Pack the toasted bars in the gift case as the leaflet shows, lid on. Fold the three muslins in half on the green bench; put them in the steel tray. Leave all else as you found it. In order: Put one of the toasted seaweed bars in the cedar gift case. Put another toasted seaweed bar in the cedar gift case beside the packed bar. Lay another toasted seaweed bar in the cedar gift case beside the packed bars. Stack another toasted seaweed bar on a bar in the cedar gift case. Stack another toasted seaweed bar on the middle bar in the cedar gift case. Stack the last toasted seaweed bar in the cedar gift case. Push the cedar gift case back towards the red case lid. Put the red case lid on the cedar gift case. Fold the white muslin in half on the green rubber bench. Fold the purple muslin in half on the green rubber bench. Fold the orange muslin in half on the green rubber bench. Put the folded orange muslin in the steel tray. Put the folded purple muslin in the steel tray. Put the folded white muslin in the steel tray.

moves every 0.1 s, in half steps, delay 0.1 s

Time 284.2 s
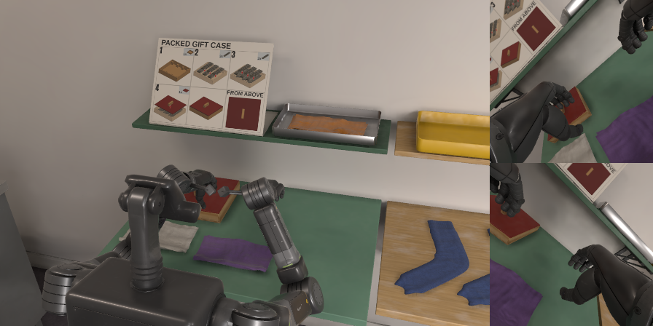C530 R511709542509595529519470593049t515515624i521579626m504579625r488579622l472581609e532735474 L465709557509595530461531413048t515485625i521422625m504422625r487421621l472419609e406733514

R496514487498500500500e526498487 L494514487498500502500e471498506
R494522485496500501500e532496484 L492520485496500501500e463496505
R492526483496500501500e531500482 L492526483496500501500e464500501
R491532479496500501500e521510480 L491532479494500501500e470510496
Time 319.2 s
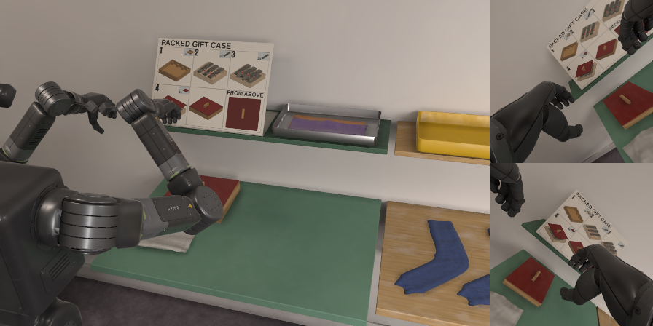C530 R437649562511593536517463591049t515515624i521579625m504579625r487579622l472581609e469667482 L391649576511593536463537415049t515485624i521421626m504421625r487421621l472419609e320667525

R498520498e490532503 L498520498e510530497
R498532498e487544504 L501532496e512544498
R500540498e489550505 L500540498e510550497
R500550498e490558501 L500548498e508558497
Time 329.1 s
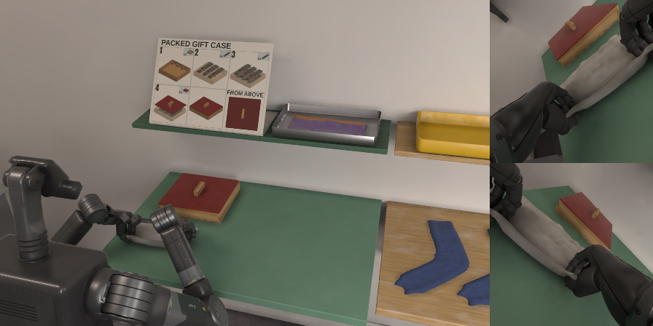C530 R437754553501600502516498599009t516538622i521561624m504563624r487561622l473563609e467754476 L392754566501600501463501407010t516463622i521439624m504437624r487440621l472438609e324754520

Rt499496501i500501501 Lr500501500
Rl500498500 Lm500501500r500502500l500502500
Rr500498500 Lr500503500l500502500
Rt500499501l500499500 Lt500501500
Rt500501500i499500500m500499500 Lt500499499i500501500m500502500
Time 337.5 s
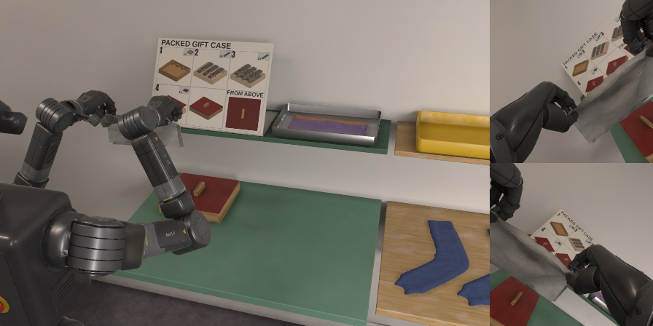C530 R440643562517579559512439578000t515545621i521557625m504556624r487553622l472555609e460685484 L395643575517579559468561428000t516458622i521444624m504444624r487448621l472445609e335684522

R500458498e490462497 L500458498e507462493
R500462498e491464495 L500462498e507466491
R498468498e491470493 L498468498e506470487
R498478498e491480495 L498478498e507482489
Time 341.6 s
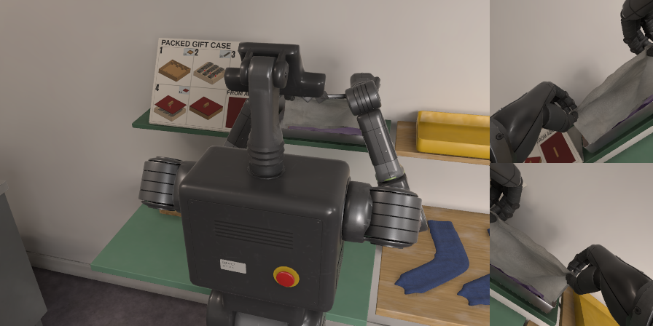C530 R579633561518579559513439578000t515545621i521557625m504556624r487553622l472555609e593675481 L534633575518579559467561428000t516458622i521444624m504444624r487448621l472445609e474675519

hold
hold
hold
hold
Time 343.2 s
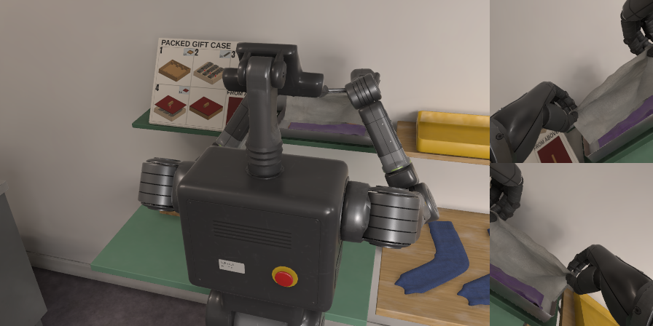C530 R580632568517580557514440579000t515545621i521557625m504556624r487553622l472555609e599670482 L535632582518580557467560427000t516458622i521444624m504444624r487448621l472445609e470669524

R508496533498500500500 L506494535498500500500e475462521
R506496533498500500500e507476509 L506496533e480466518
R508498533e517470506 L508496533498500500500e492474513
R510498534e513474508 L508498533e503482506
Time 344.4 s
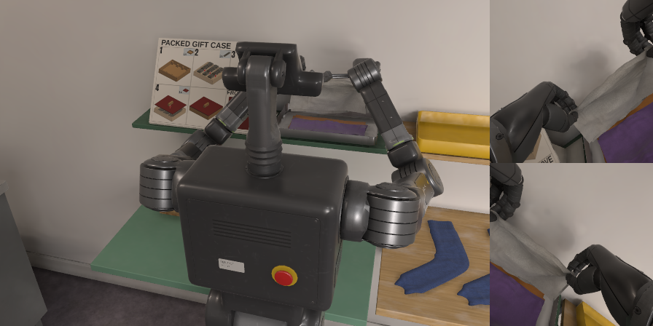C530 R586633590517582554515444581000t515545621i521557625m504556624r487553622l472555609e601656488 L541633604517582554466557425000t516458622i521444624m504444624r487448621l472445609e466653531

R510500534500500500500 L508498531
R508498533 L506500533500500500500
R506500531500500500500 L508502533498500500500
R506506529498500500500 L508506531
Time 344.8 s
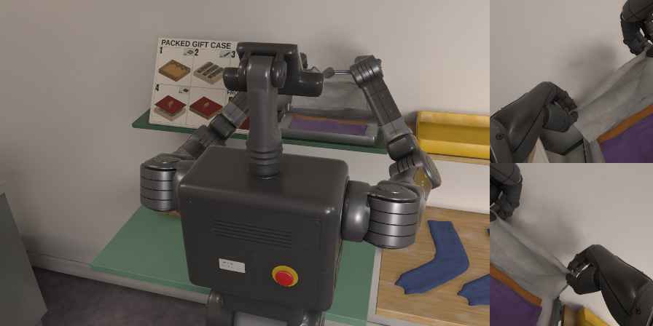C530 R588633597517583554515444581000t515545621i521557625m504556624r487553622l472555609e600652490 L543633611517582554466556425000t516458622i521444624m504444624r487448621l472445609e469650532

R509510527 L509510527
R509512527 L507512525500500500500
R507518525500500500500 L507516523
R505520523 L507520523
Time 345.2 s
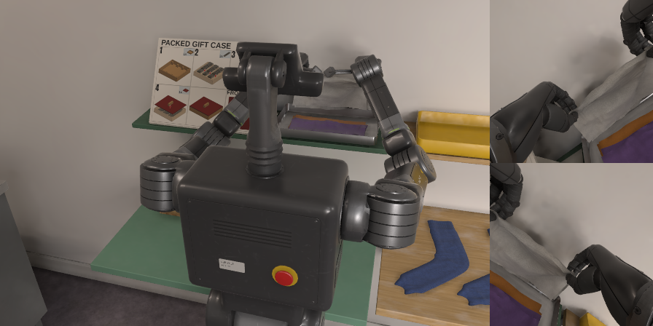C530 R590636603517583553515445582000t515545621i521557625m504556624r487553622l472555609e597650492 L545635617517583553465555424000t516458622i521444624m504444624r487448621l472445609e473648532

R505522521 L505524523500500500500
R507522521500500502500 L505524521
R506522519 L506522517498500500500
R504520515498500500500 L504518515
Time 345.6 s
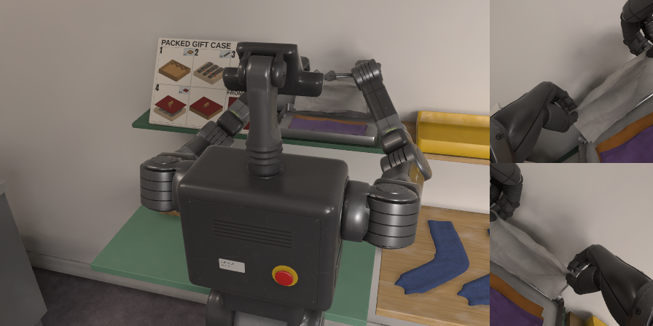C530 R591641608516584552515445582000t515545621i521557625m504556624r487553622l472555609e595649493 L546641622517583553465555424000t516458622i521444624m504444624r487448621l472445609e475647531

R503514510 L503512510
R503506506 L501508506
hold
R500500498
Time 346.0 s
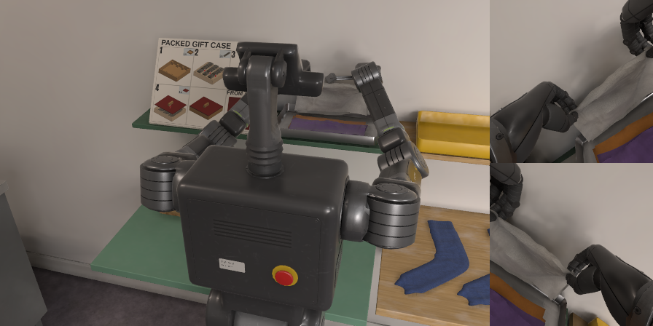C530 R592644611516584552515446583000t515545621i521557625m504556624r487553622l472555609e593648494 L547644625517584552465554424000t516458622i521444624m504444624r487448621l472445609e477647531

hold
hold
L498498498
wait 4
R499500494 L497500494500500502500
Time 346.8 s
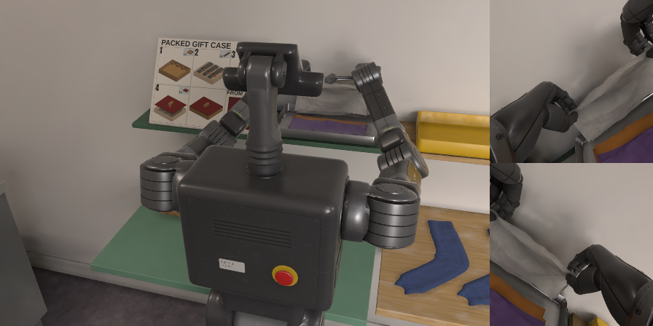C530 R592644611516584552515446583000t515545621i521557625m504556624r487553622l472555609e593648494 L547644625517584552465554424000t516458622i521444624m504444624r487448621l472445609e477647531

R497502494 L497504494
R495508489 L495508491
R494510487 L493512489
R494514485 L492516485
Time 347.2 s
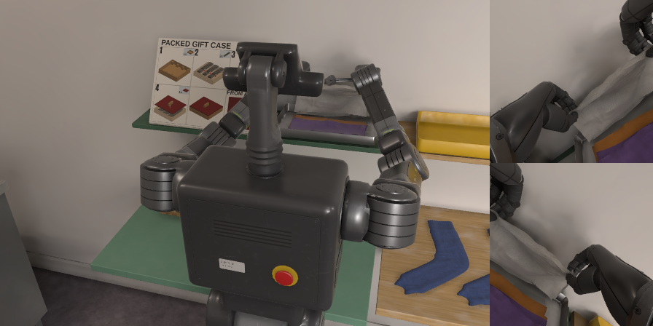C530 R591645610516584552515446583000t515545621i521557625m504556624r487553622l472555609e593649494 L546645624516584552465554423000t516458622i521444624m504444624r487448621l472445609e476648531

R494516483 L492518483
R492516481500500502500 L492516481498500502500
R492516481498500502500 L492516481
R495514479496500501500 L495514479496500501500
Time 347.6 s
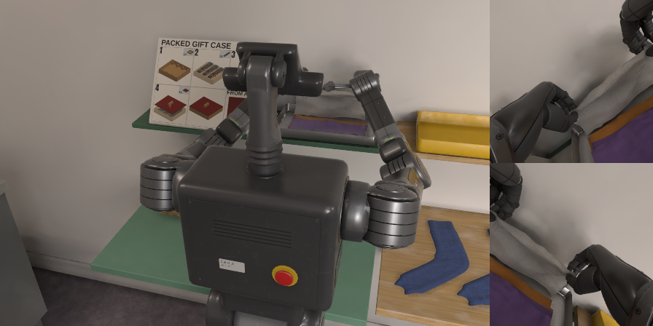C530 R590649607516584552515446583000t515545621i521557625m504556624r487553622l472555609e595654492 L545649621515584551465553423000t516458622i521444624m504444624r487448621l472445609e474652530

R495514479496500501500 L493516479
R493514479496500501500 L493512479496500501500
R493514479 L493512479496500501500
R493514479496500501500 L495514479496500501500
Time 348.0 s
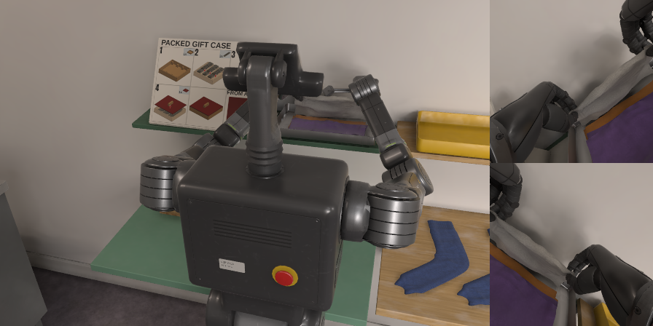C530 R589652603515586549516449584000t515545621i521557625m504556624r487553622l472555609e596657490 L544652617515586549464551422000t516458622i521444624m504444624r487448621l472445609e471656530

R495514479496500501500 L495514479496500499500
R495510479496500501500 L493514479496500501500
R495514477496500501500 L493514479496500501500
R493514479496500501500 L493512479496500501500e486508498
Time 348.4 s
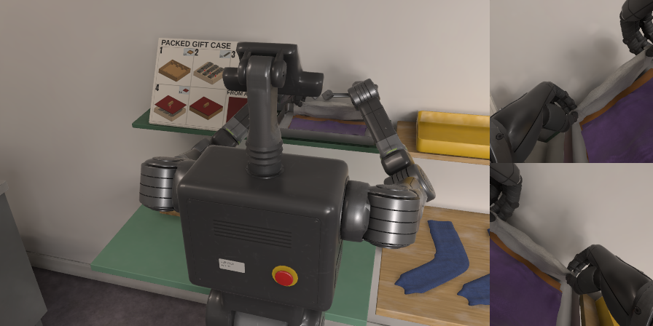C530 R588655599514587547516451586000t515545621i521557625m504556624r487553622l472555609e597661488 L543656613514587547464548420000t516458622i521444624m504444624r487448621l472445609e470659529

R493514479 L493514479
R493514479496500499500e509508491 L493514479496500501500
R493512479496500501500 L493514479496500501500
R495512479496500501500 L495510479496500501500
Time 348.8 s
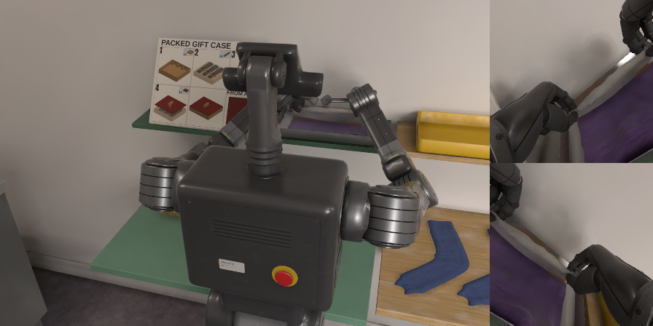C530 R586659595514588545516453587000t515545621i521557625m504556624r487553622l472555609e598664486 L541659609513589544464546419000t516458622i521444624m504444624r487448621l472445609e467661528

R495512477496500501500 L493512477
R495510477 L495510479498500502500
R494506481 L494508481498500502500
R496504485498500500500 L496504485
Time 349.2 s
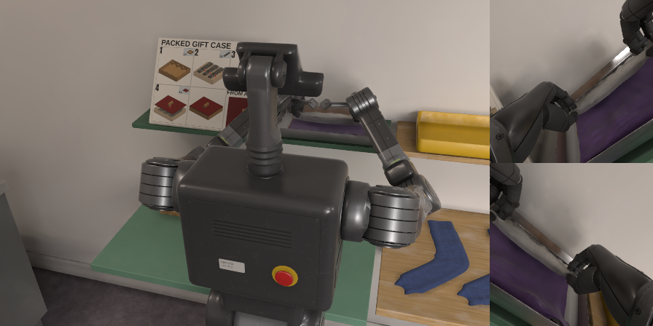C530 R585661591513589543517456588000t515545621i521557625m504556624r487553622l472555609e600666484 L540661606513590543463544418000t516458622i521444624m504444624r487448621l472445609e465664527

R497504490 L496502487498500500500
hold
hold
hold
R499498496 L499500496
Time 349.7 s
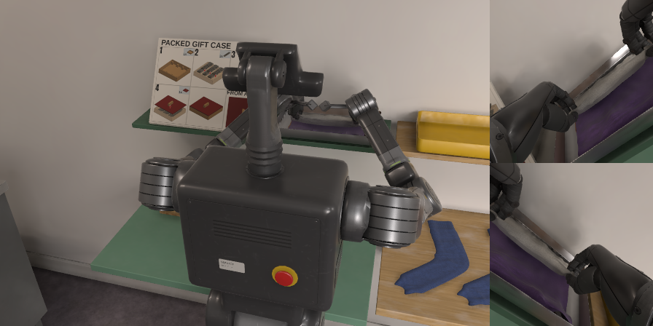C530 R585662590513590542517456588000t515545621i521557625m504556624r487553622l472555609e600667483 L540662604512590542463543418000t516458622i521444624m504444624r487448621l472445609e464665527

R497500494 L499502494
R497504490 L497504492
R497506490 L497504492500500498500
R497506490500498502500 L497506492
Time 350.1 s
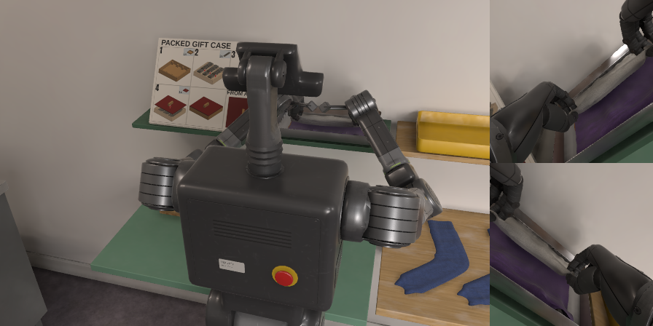C530 R585663589513590542517456588000t515545621i521557625m504556624r487553622l472555609e600668483 L539663603512590542463543418000t516458622i521444624m504444624r487448621l472445609e464666526

R497504492 L497506492
hold
hold
hold
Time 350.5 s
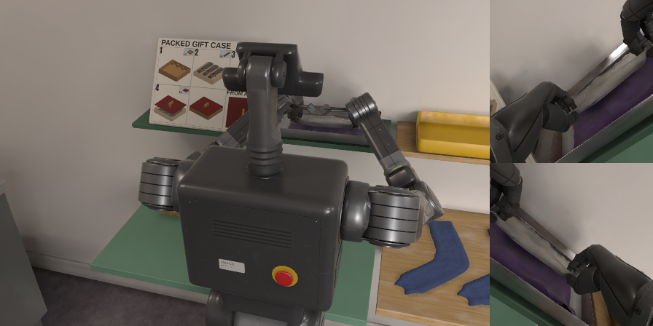C530 R584664588512590542516457589000t515545621i521557625m504556624r487553622l472555609e601669482 L539665602513590542464543418000t516458622i521444624m504444624r487448621l472445609e463667526

hold
hold
L500496498
hold
L500496498
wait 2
R499496496t502505498i500494498m500499500r500502500l500502501 L499496496t500492497i500504498m500501499r500498501l500498500
R499494496498500500500t501492501i500504500m500508501r500511501l499510501 L499494496t499505500i500495500m500492501r500489501l499491501
R501492494t500478503i500515501m500517501r500515500l500518501 L499492496498500502500t499519502i500484501m500483501r500481501l500482501
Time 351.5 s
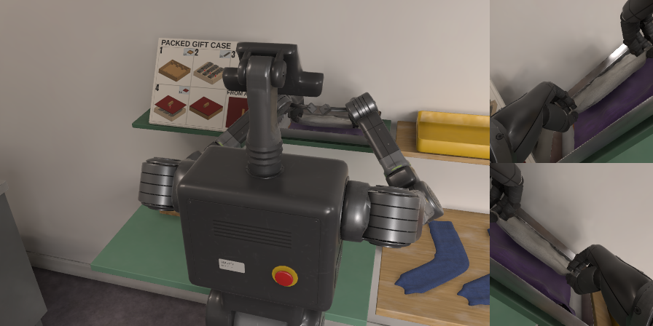C530 R584664588512590542516457589000t515544621i521557625m504556624r487554622l472556610e601669482 L539664602513590542464543418000t516458622i521444624m504444624r487447622l472444609e463667526

R499490496496502499500t500474503i500518501m500517501r500517500l499518500 L499492496496500501500t499524502i500481501m500483501r500479500l501480500
R499490494496502501500t499479502i500515501m500513501l501513499 L499490494494500501500t499520502i500485501m500487501r500486499
R497490496496500501500t500490500i500507500m500506500r500509500l501507499 L499492494t500510500r500493499l501493499
R499490494496500501500t500497500 L499490494496500501500t500503500i500498500
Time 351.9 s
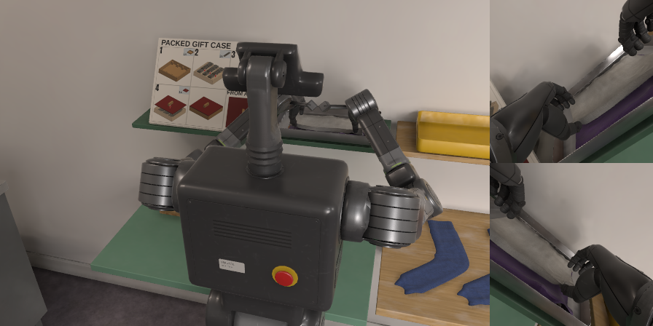C530 R584663587512591539517459590040t515519624i521575626m504574626r487572622l472576610e600668483 L539663602512591539463541416041t515481624i521425625m504425625r487425622l473424610e464666526

R499490496496500499500 L499492494496500501500
R499492496496500499500 L499490496496500501500l500499500
R499494496r500501500 L499494496
R499496496498500502500
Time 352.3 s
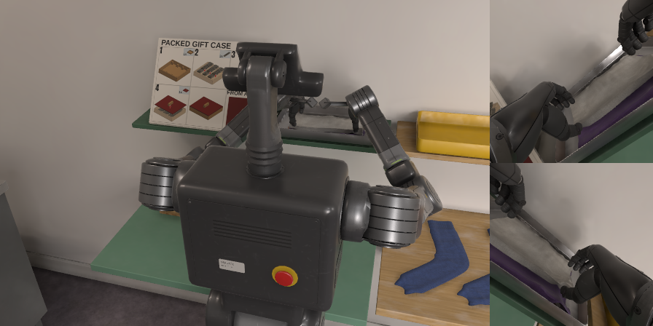C530 R584662587512592536517462591043t515518624i521576626m504576625r487576622l472578609e600666484 L539662601511592536463538415043t515482624i521424625m504424626r487424621l473422609e464664527

hold
hold
R499494496t500497500i500502500m500503500r500503500l500503500 L499494496498500500500t500503500i500497500m500497500r500497500l500497500
R499490494498500500500t500492500i500508500m500508500r500508500l500508500 L497490494496500501500t500508500i500492500m500492500r500492500l500492500
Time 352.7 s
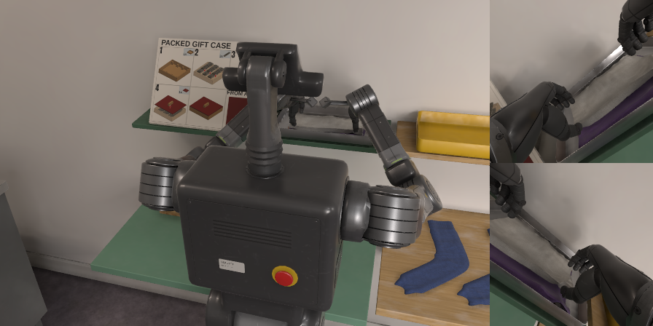C530 R584662587511593536518463591043t515518624i521576626m504576625r487576622l472578609e600666484 L539662601511593536463538415043t515482624i521424625m504424626r487424621l473422609e464664527

R497482492494500501500l501506500 L495484491494500501500
R498478488492500503500l500505500 L496480487494500503500
R496474485492500503500 L494474485492500503500
R494474481492500503500 L494472483492500503500
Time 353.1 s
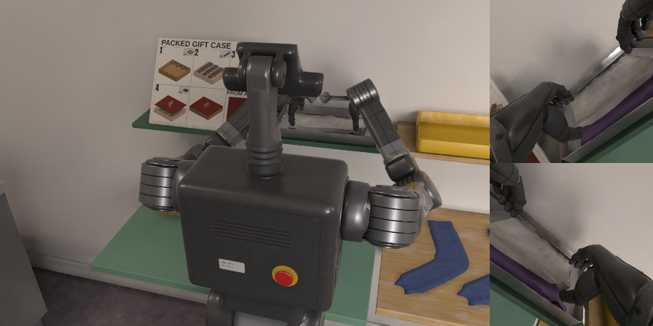C530 R584659585510594532518467593058t515510624i521584626m504583625r487584622l473586609e600664485 L538659599510594532462534414058t515490624i521416625m504417626r487416621l472414609e465662528

R495470479494500501500 L492472481492500501500
R493472479496500501500 L493472477
R495474477 L491472477496500501500
R495476477496500501500 L493474477
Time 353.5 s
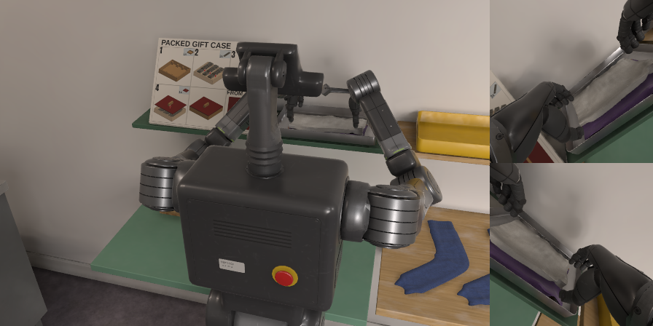C530 R582654581509596528519471594059t515510624i521584626m504584625r487584622l472586609e600661486 L537654595509596528462529412059t515490624i521416625m504416626r487416621l472414609e466659529

R495478475 L493476477498500502500
R493480475 L491480475498500502500
R492484471 L489482472
R492486471 L489486472
